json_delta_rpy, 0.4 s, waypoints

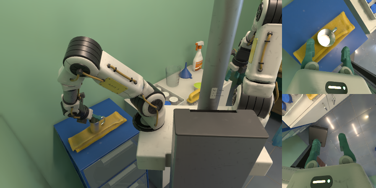R 406 -237 233, 19 10 -98, 44 -90 0, 48. L 177 481 138, 57 -7 -82, -13 -99 0, 72. Camera -457 126 748, 80 12 -59, 10 -99 -6

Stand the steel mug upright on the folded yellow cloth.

{"right": {"position": {"x": -0.1, "y": -0.7, "z": -0.2}, "rotation": {"roll": 0.1, "pitch": 0.1, "yaw": 0.0}}, "left": {"position": {"x": -14.0, "y": -28.7, "z": 47.2}, "rotation": {"roll": -0.1, "pitch": -0.2, "yaw": -0.5}}}
